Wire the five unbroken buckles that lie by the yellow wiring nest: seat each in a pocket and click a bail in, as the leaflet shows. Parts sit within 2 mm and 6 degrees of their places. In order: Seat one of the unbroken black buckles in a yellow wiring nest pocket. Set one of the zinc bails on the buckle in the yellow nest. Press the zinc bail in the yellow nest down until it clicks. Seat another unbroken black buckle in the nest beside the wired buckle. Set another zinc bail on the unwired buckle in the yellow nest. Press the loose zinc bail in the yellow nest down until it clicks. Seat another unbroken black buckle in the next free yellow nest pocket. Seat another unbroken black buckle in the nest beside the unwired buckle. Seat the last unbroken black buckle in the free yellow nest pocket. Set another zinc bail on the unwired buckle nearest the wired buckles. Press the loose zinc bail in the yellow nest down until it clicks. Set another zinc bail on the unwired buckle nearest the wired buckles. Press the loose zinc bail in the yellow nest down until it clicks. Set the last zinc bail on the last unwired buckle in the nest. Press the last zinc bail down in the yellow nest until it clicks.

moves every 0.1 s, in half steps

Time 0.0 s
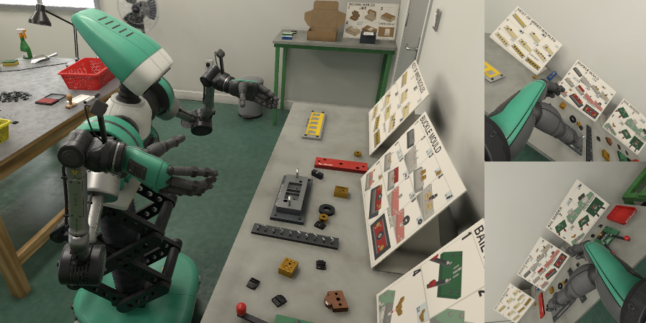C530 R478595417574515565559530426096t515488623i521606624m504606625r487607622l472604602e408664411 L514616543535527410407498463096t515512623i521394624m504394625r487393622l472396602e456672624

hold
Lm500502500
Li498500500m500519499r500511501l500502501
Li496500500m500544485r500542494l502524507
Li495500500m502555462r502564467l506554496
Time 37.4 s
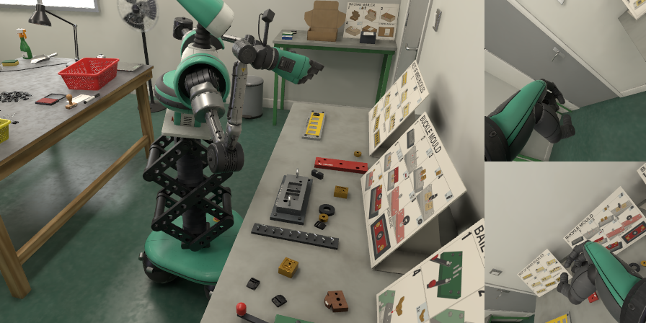C530 R551578524555527579577519439003t518534606i519560608m506544574r490540566l479539560e488645503 L549649742536590526409540488014t517473606i517433608m506456574r490460566l479461560e427599739

R517496559457470496500e515468488
R517498563451466495500e516462486
R515504565448464493500e513458487
R514510566445460493500e513456487
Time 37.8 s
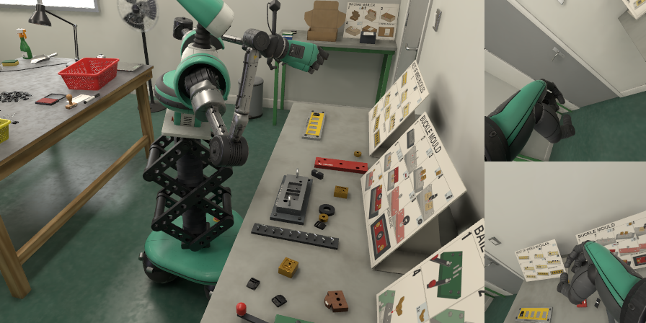C530 R554580536538553576590498456003t518534606i519560608m506544574r490540567l479539560e491637500 L549649742536590526409540488014t517473606i517433608m506456574r490460566l479461560e427599739

R514514564439458494500e514450485
R511522557438456493500e507448485
R512530548437454495500e501448484
R509536537437452495500e495446485
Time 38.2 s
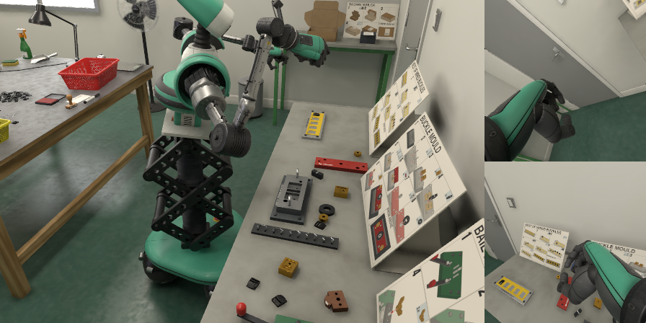C530 R556586547519581555598483491003t518534606i519560608m506544574r490540567l479539560e492626497 L549649742536590526409540488014t517473606i517433608m506456574r490460566l479461560e427599739

R508542524438452496500e488446485
R507546512440452497500
R505550496443452499500e482452488
R505552482447452501500e474454488
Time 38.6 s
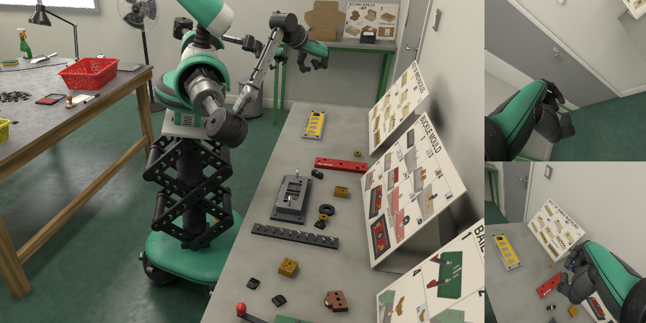C530 R557596549507598519594487532003t518534606i519560608m506544574r490540567l479539560e489615494 L549649742536590526409540488014t517473606i517433608m506456574r490460566l479461560e427599739

R503552466452454505500e464454486
R499552454458456506500e458456487
R494556444464458508500
R492556435470458507500e449468491
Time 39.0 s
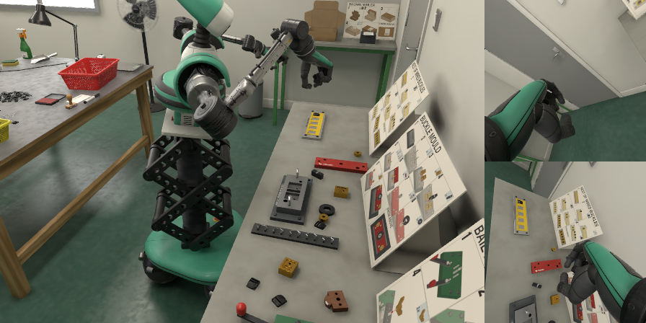C530 R557607538500599490579506561003t518534606i519560608m506544574r490540567l479539560e481607491 L549649742536590526409540488014t517473606i517433608m506456574r490460566l479461560e427599740

R489554429477460506500e442468491
R483554427482464505500e448486493
R479550425488466504500e448496495
R474556426492468505500e447502497
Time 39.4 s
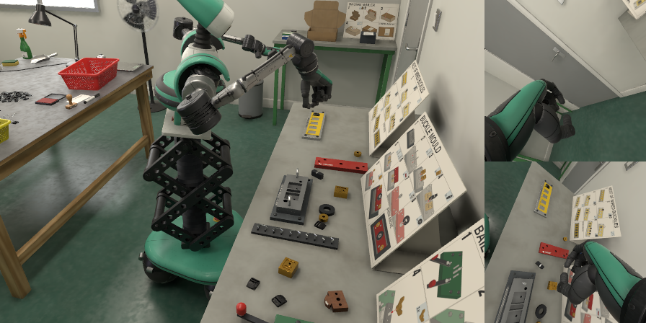C530 R554617525501598478562517577003t518534606i519560608m506544574r490540567l479539560e470603490 L549649742536590526409540488014t517473606i517433608m506456574r490460566l479461560e427599739

R472558429496472502500e448502500
R470556436500474500500e450508501
R470554443503476499500e456508502
R470550450506478499500e460512503
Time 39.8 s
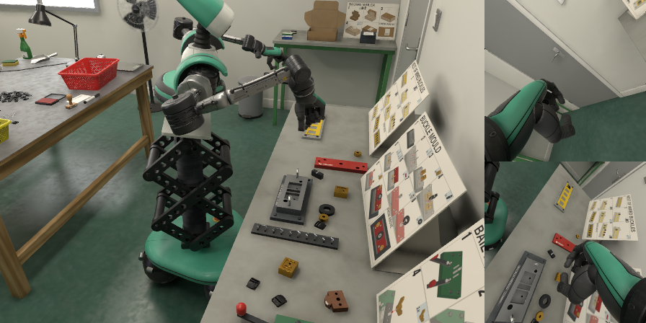C530 R547630510505597478543518588003t518534606i519560608m506544574r490540567l479539560e460604490 L549649742536590526409540488014t517473606i517433608m506456574r490460566l479461560e427599739

R470548457507482497500e462516504
R473544464508484495500e466516504
R476540470506486494500e471514505
R479534477506488494500e473512504
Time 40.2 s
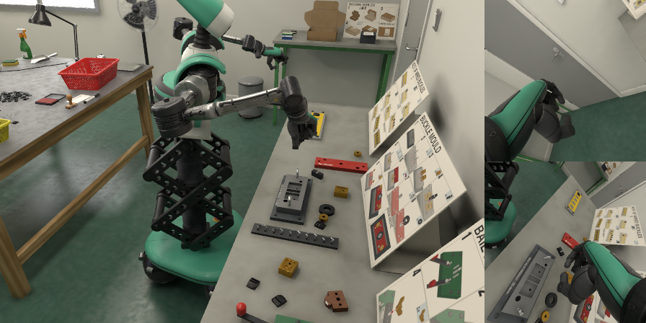C530 R542640502510598484533512594003t518534606i519560608m506544574r490540567l479539560e452607491 L549649742536590526409540488014t517473606i517433608m506456574r490460566l479461560e427600739

R484528485505492496500e481510504
R489522488504494498500e486508503
R491516492503496499500e492508502
R496504495
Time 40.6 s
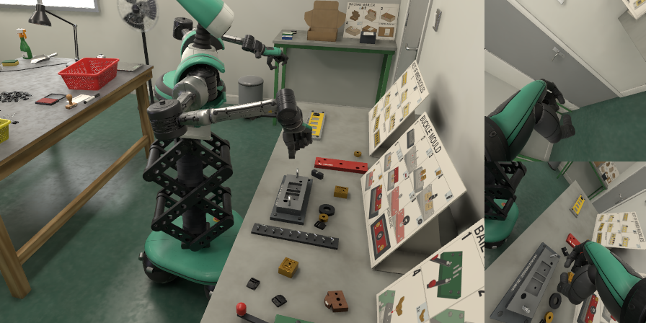C530 R539645500514598487528508596003t518534606i519560608m506544574r490540567l479539560e449609492 L549649742536590526409540488014t517473606i517433608m506456574r490460566l479461560e427599739

R498502499
R500502500500500500500
hold
hold
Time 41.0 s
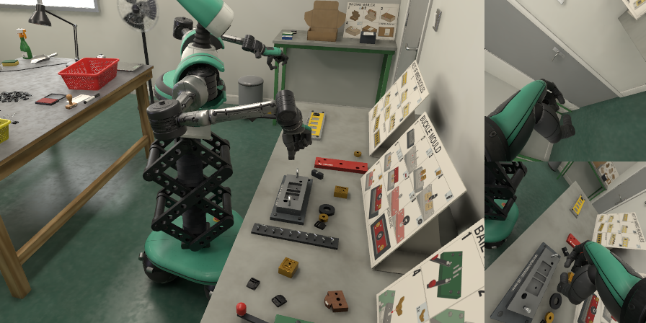C530 R539645499514598488528508596003t518534606i519560608m506544574r490540567l479539560e449609492 L549649742536590526409540488014t517473606i517433608m506456574r490460566l479461560e427599739

R493502488
R485508476497500501500
R473516454
R462524433496500502500
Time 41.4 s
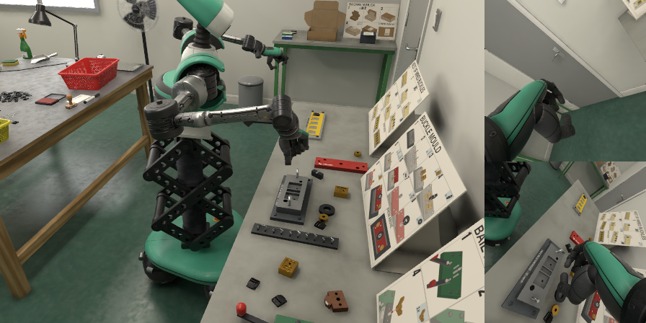C530 R535647493514598486528509596003t518534606i519560608m506544574r490540567l479539560e447609492 L549649742536590526409540488014t517473606i517433608m506456574r490460566l479461560e427599739

R454526413
R449528405498500506500
R449532405502500508500
R455536414504500512500
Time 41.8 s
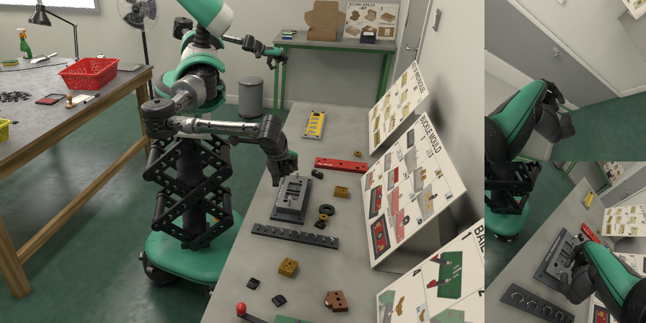C530 R525654474510599487528510596003t518534606i519560608m506544574r490540567l479539560e444609493 L549649742536590526409540488014t517473606i517433608m506456574r490460566l479461560e427599739

R464546427506500513500
R470556440507500512500
R475558450505500510500
R479552458505502510500
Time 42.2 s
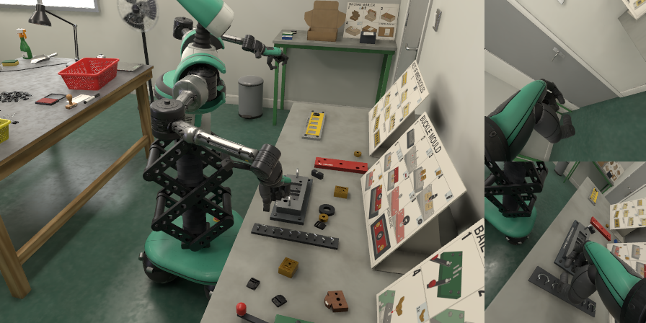C530 R518665462501600492527507596003t518534606i519560608m506544574r490540567l479539560e450609492 L549649742536590526409540488014t517473606i517433608m506456574r490460566l479461560e427599739

R485538471
R492526483501500506500
R495512492
hold
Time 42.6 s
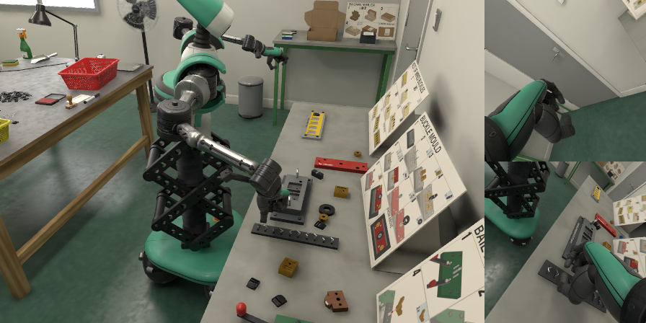C530 R516670459498600494527507596003t518534606i519560608m506544574r490540567l479539560e454609491 L549649742536590526409540488014t517473606i517433608m506456574r490460566l479461560e427599739

hold
hold
R499508502492500502500e489508502
R497518505486498503500e480504506
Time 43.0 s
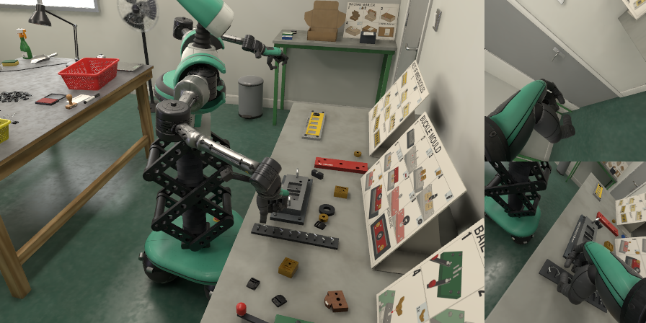C530 R516671459497599490527511596003t518534606i519560608m506544574r490540567l479539560e453609491 L549649742536590526409540488014t517473606i517433608m506456574r490460566l479461560e427599739

R493530507481498504500e475500505
R490538508477498506500
R494536506482500505500
R498530503492500502500
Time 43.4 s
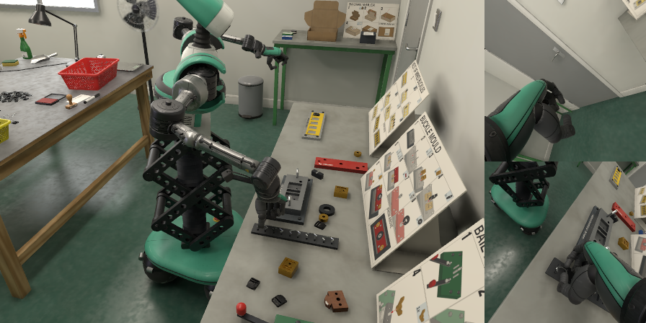C530 R514678460494597477526524594003t518534606i519560608m506544574r490540567l479539560e449609492 L549649742536590526409540488014t517473606i517433608m506456574r490460566l479461560e427599739

R500520500
R500510500
R500504500500500500500
hold
hold
